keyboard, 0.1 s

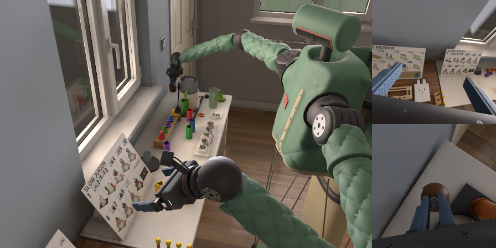R -87 1094 2215, -16 95 26, 84 0 54, 15. L -73 573 596, -68 57 46, 50 -10 86, 110. Base. Camera 1230, 0 55 84, 100 -1 0

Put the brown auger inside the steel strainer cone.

R> d3 r16 s1 x15
